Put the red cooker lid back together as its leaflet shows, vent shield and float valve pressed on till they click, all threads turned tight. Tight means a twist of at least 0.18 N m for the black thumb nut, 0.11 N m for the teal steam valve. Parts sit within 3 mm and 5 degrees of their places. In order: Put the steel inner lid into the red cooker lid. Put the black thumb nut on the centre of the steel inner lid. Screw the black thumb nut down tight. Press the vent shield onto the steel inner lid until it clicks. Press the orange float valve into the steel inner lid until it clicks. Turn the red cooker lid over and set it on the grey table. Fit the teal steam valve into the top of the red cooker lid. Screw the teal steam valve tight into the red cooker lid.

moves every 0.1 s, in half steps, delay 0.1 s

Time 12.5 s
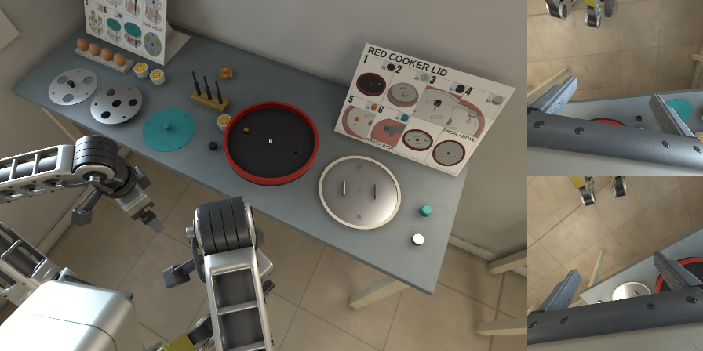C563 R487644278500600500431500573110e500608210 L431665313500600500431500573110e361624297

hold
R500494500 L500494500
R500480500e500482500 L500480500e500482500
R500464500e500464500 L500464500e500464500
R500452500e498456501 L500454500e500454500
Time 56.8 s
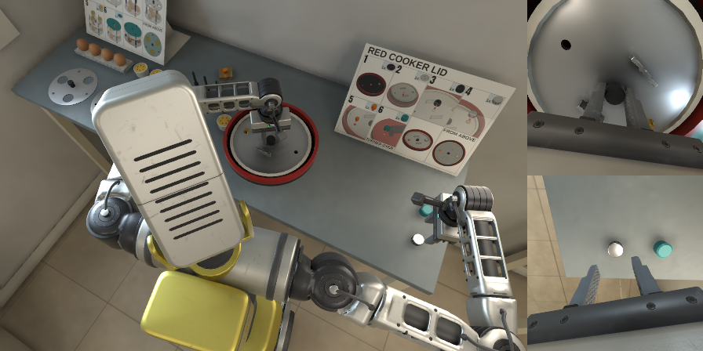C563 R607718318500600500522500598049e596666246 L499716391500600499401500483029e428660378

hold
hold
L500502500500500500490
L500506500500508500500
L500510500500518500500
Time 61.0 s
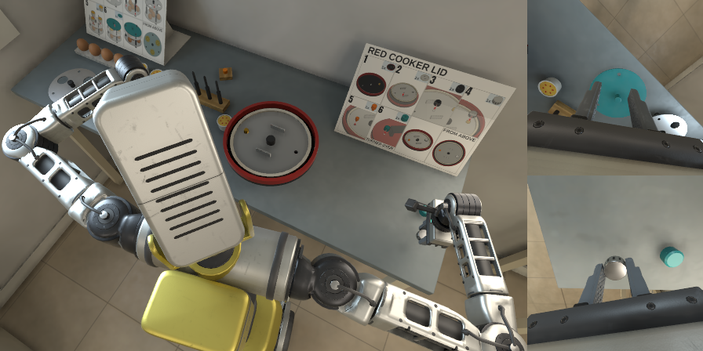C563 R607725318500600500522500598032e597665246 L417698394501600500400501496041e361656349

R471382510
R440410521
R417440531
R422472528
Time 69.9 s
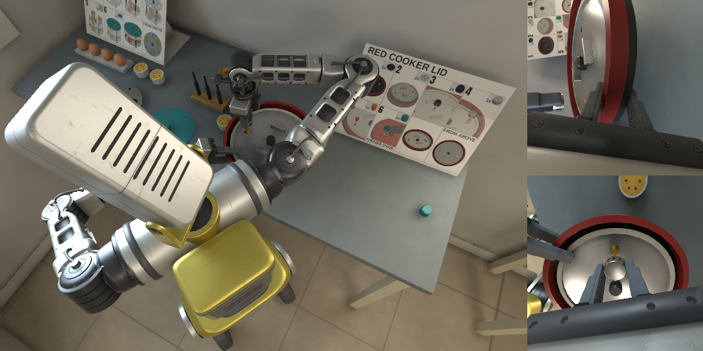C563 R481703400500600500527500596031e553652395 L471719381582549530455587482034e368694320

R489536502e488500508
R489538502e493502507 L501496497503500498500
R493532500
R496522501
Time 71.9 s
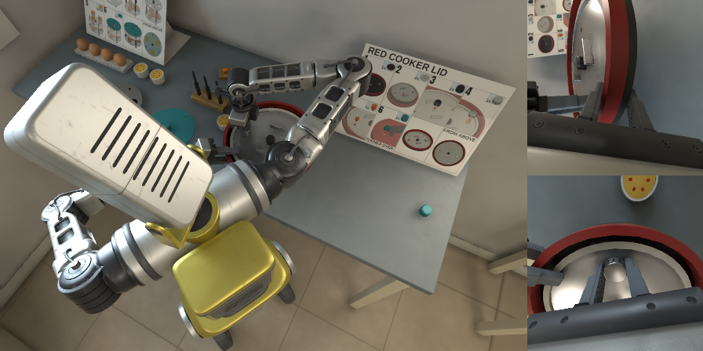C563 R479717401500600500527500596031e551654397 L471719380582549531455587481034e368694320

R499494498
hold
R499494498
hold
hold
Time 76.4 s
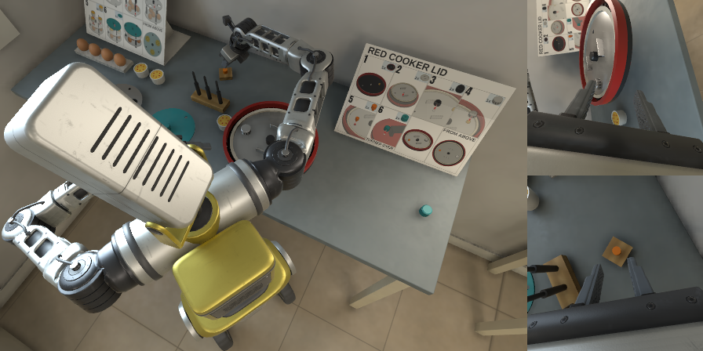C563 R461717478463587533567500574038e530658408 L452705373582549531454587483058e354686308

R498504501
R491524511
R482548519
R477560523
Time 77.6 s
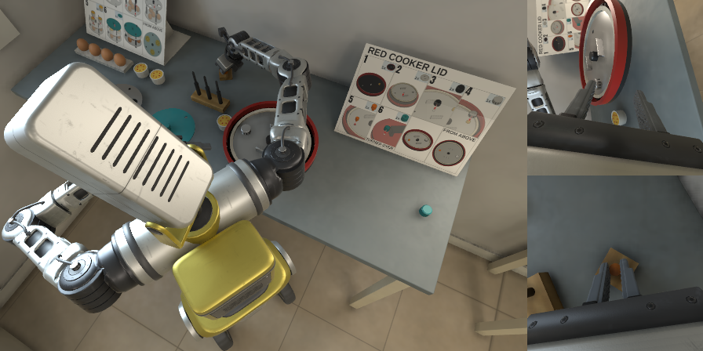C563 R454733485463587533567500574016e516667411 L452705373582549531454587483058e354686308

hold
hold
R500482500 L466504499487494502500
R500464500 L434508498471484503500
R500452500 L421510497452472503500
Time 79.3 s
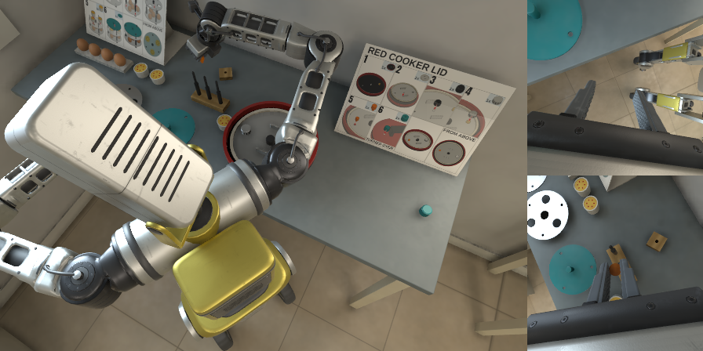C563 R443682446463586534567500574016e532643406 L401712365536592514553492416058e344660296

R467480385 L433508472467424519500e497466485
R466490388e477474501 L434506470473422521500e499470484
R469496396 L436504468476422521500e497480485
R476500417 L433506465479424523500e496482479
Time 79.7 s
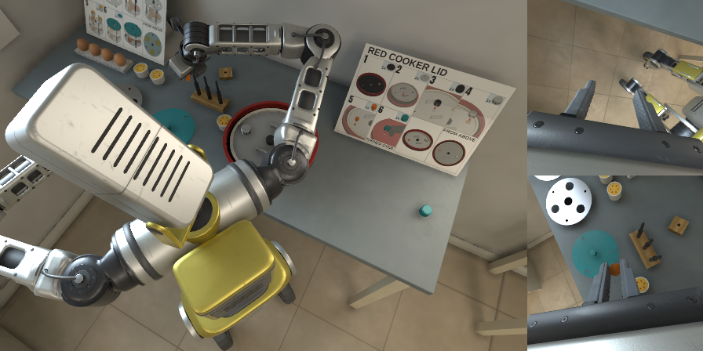C563 R436678422463586534567500574016e529638405 L386714359516598507592488462058e343654292

R484504443 L431508462484430523500e497488478
R491502472 L441504465491452516500e495494467
R497500492 L452502472496474508500
L473502484498490504500
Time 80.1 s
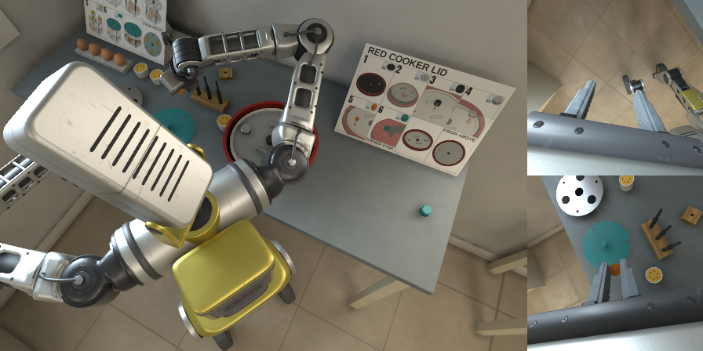C563 R433678412463587534567500574016e524635406 L373715351501600501600499505058e342651287

hold
hold
hold
hold
B498500493
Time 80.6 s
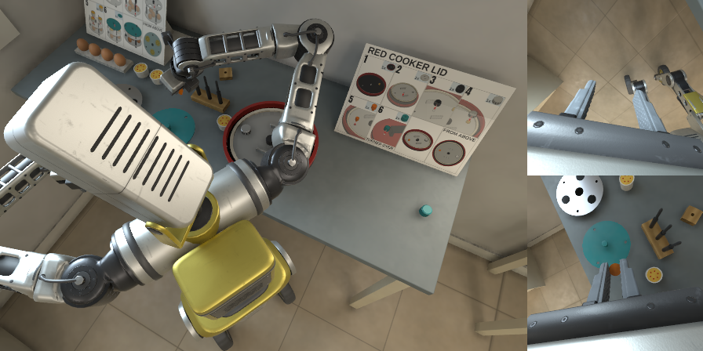C563 R433678412463587533567500574016e524635406 L370715350500600500600500507058e342651284

B495500482
B491500469
L503500501 B488501457
R503500501 B485501446
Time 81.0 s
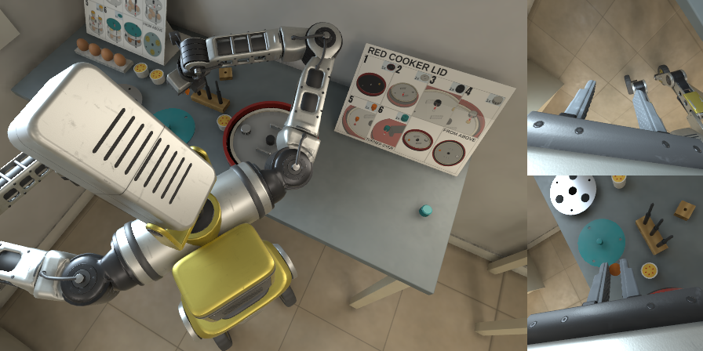C563 R440678412465587535571500571016e531635401 L374715353500600500600500502058e342651289

B482501437
R503500498500502500500 B481501431
R503498498 L503498501 B480501427
B479501424
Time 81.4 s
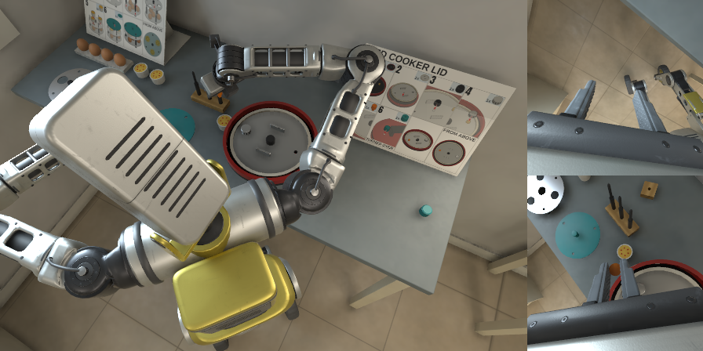C563 R466678409472587541583500556016e553635381 L390715363500600500599500484058e347651306

B479502424
B480502427
B481501433
B483501440
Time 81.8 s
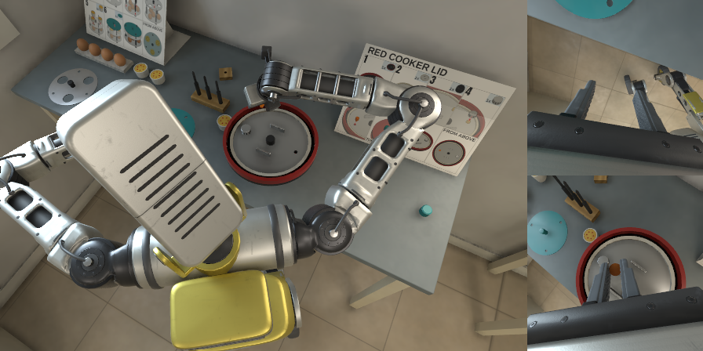C563 R496678398482587547593500536016e575635351 L412715371500600500592500462058e357651326

B486501449
R498500501 L497502499 B489500459
R497502502 B492500471
B495500484
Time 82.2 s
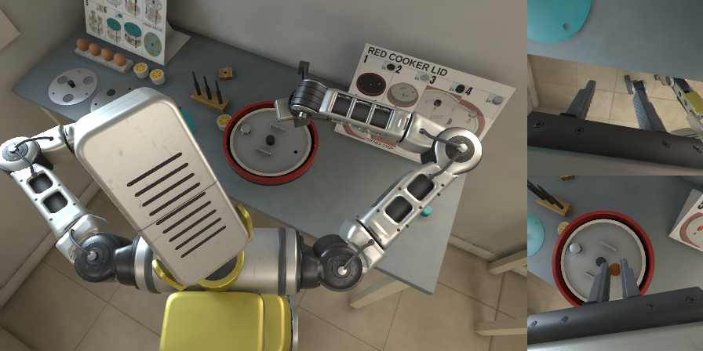C563 R515678387490587549598500520016e585635328 L428715373500600500585500448058e367651337

R497500502 L497500499
hold
hold
R500500500500498500500
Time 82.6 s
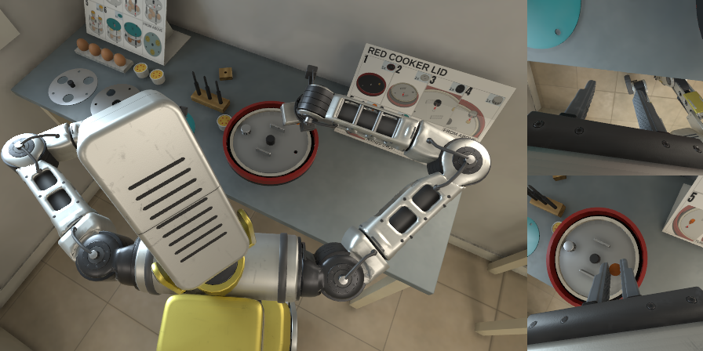C563 R518678385491587549598500517016e587635324 L431715373500600500584500445058e368651339

hold
hold
R498522489500512500500 L517502496505490489508
R496548479497528499500 L533502495511478476500
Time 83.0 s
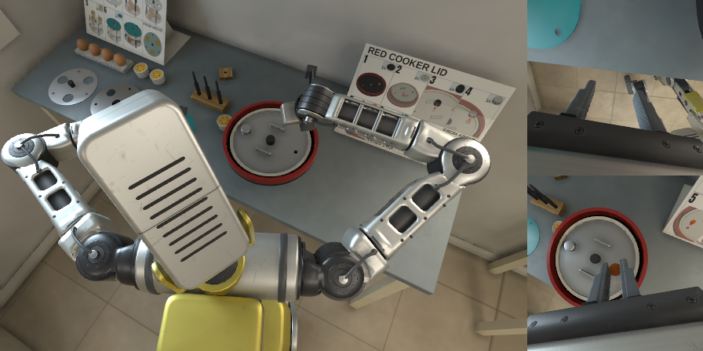C563 R518678385491587549598500518016e587635324 L431715373500600500584500445058e368651339

R496568472497546499500 L538502496514468464500
R495576467497558499500 L538500496515462454500
R496578469500560500500 L538498496513462451500
R497574473503556498500e455510547 L539498498510462447500
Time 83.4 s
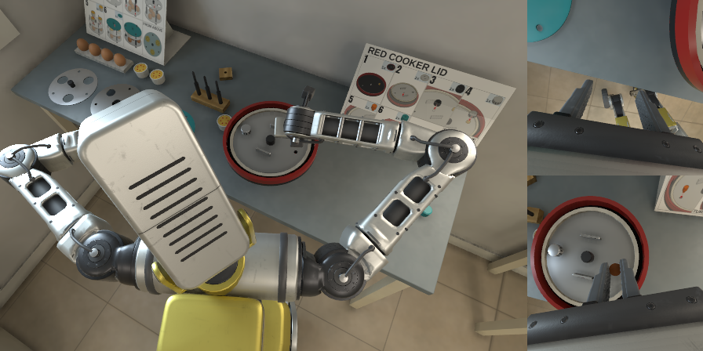C563 R517692379506588548599500487016e582636330 L438716372523597512592482464066e362655332

R498562482503536498500e466512535 L538498499507464445500
R499544491e483516518 L537496497504466445500
R501522497e499512506 L537494497501468444500
R500506500499500503500e500502500 L537494497497470442500
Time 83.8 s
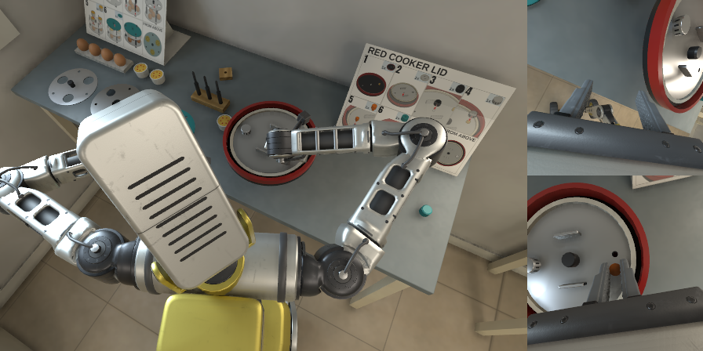C563 R516705375520586546592499461016e574639338 L446715372554580527584447487066e355661321

Re499496498 L535496498494472441500
R500500500 L533496499494476441500
L531496499494482448500
R500500500 L524496501493486457500
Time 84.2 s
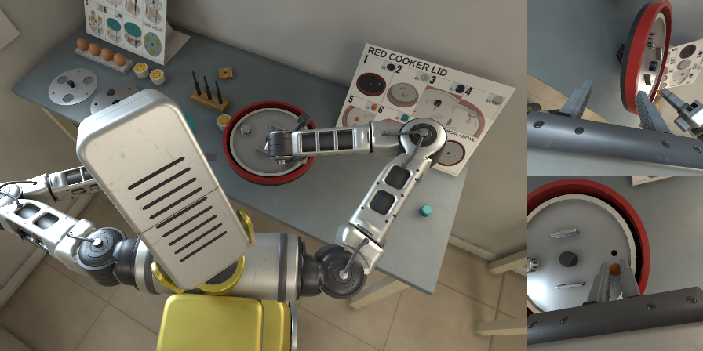C563 R516706375519587546592500461016e574639338 L454714371576552538555416505066e352666315

L524498501494490463500
L528504503497494473500
L529512507497496485500
L519510507498498494500
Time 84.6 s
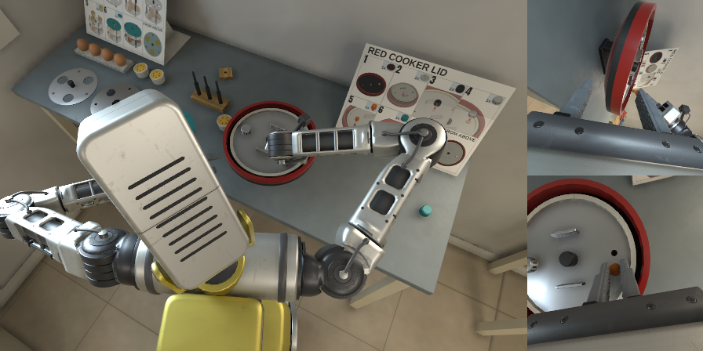C563 R516706375519587546592500461016e574639338 L460714371585532543529405512066e353676313

hold
hold
hold
L518504509
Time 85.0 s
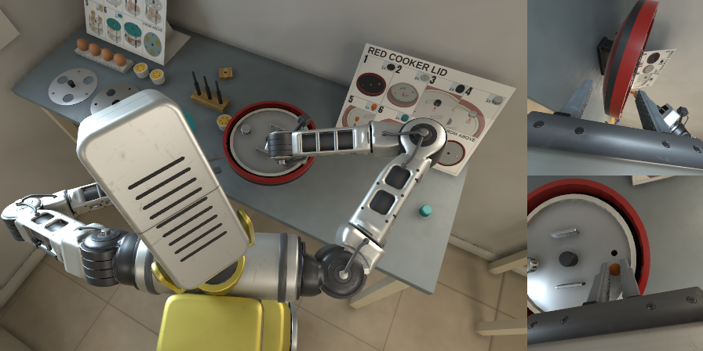C563 R516706375519587546592500461016e574639338 L462715372585530543526404513066e355681313

L537510519
L552516528
L558520533e547554538
L556520530e549548537
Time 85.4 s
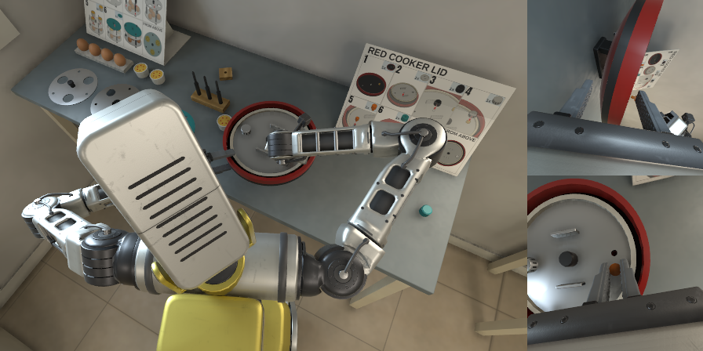C563 R516706375519587546592500461016e574639338 L471718377585530543526404513066e360689317

L550516524e543540529
L538512518
L526510514
L513506508
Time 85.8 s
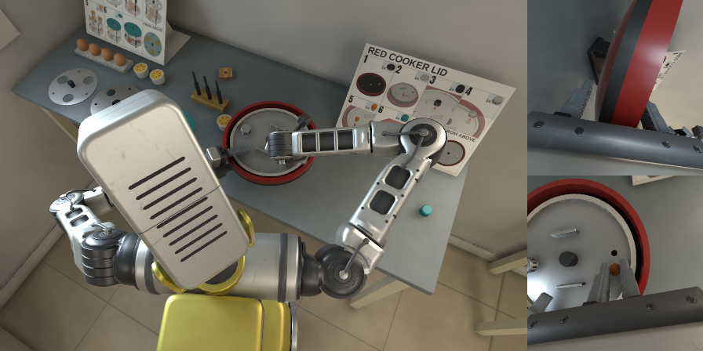C563 R516706375519587546592500461016e574639338 L481721381585530543526404513066e370697324

hold
hold
L500500500500500500460
L500500500500500500460
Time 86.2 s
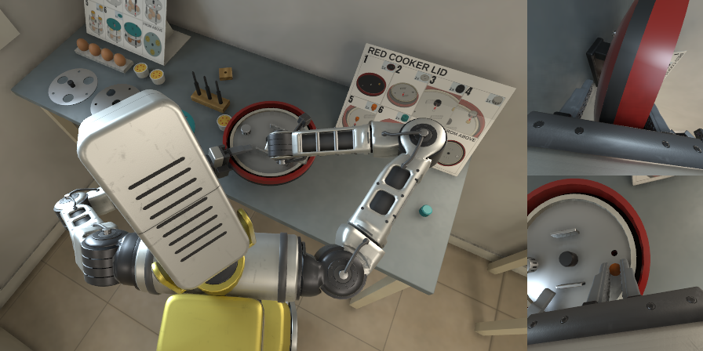C563 R516706375519587546592500461016e574639338 L482722382585530543527404513063e371699325

L500500500500500500460
L500502500500500500490
L500502500501500502490
L500500500499500503490
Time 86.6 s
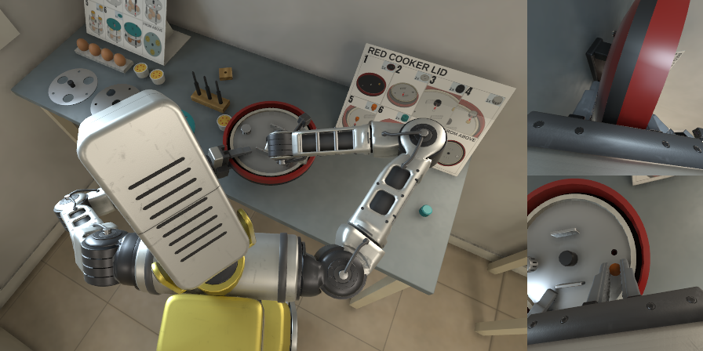C563 R516706375519587546592500461016e574639338 L482722382585528544525404513045e371699325

hold
hold
hold
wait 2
R505504511
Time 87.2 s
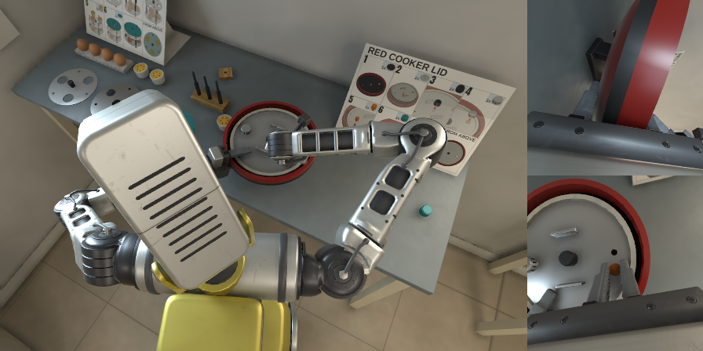C563 R516706375519587546592500461016e574639338 L482722382585528544525404513045e371699325

R510508522
R512512528
R511514531
R508514523
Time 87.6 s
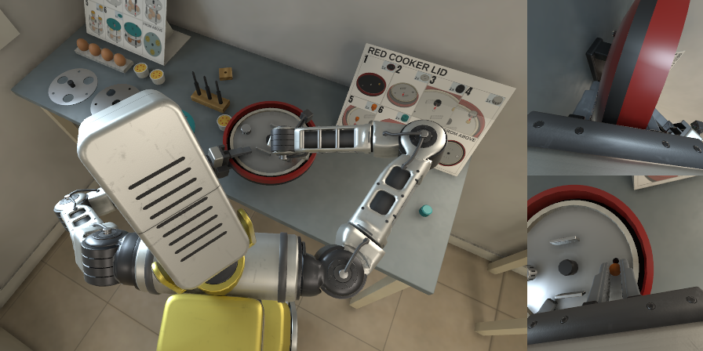C563 R518708380519587546592500461016e575641338 L482722382585529544525404513045e371699325

R506514513
R503512505
R501512502
R500512500
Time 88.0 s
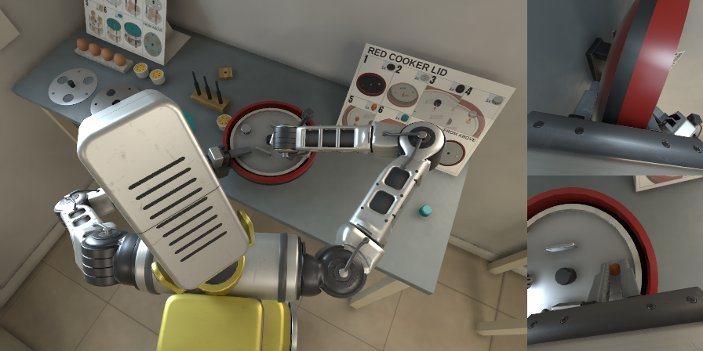C563 R519711382519587546592500461016e576643338 L482722382585528544525404513045e371699325

R499514498
R499516498
R500520500
R501522502
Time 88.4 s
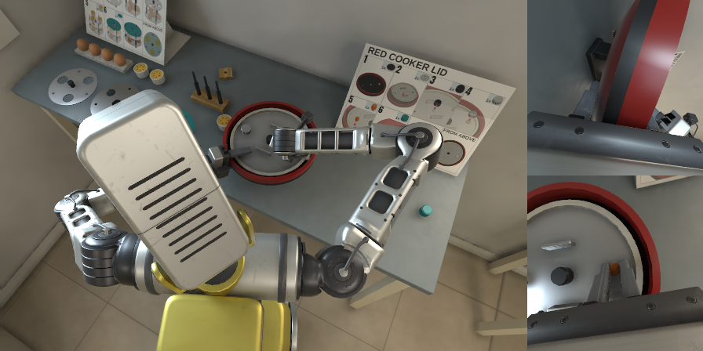C563 R519713382519587546592500461016e575644339 L482722382585528544525404513045e371699325

R501522502
R501524502
R501526502
R501530502
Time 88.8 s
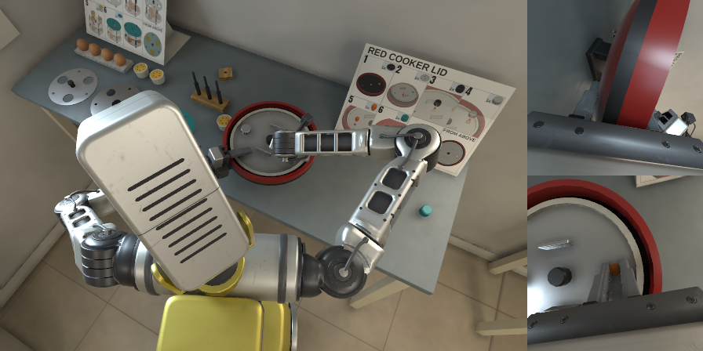C563 R519715382519586547592500461016e575645339 L482722382585528544525404512045e371699324

R501534502497500499500
R501536502
hold
hold
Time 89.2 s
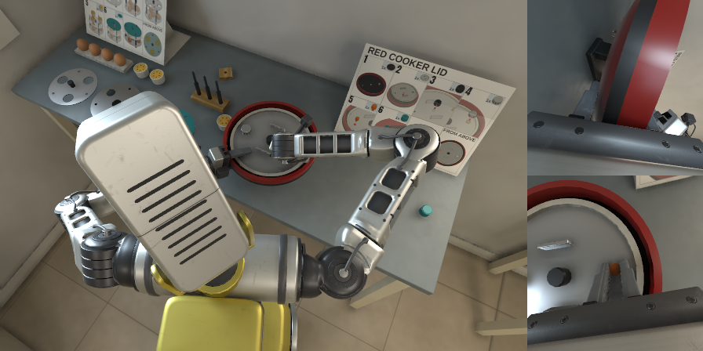C563 R519715382520585548592500461016e575646339 L482721382585528544526404512045e372700324

R499516503
R499500503
R499494503
hold
R500494500
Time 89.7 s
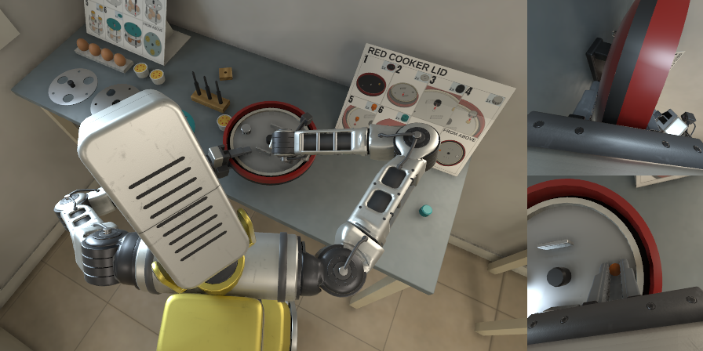C563 R519715382520587546592499461016e575646339 L482721382585529543525404513045e371699325

hold
hold
R500500500500500500500
hold
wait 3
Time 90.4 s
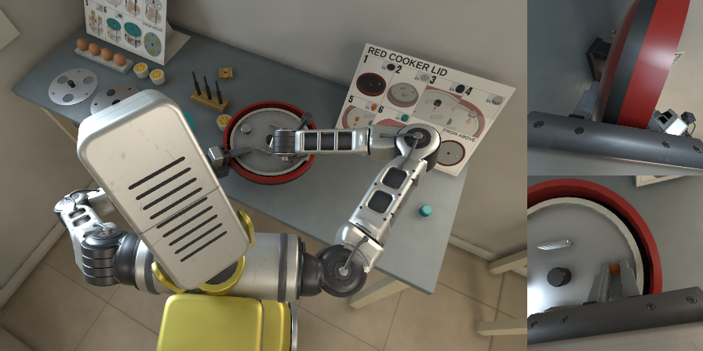C563 R519715382519587546592500461016e575646339 L482721382585529544525404513045e371699325

hold
hold
hold
R500500500500500500513
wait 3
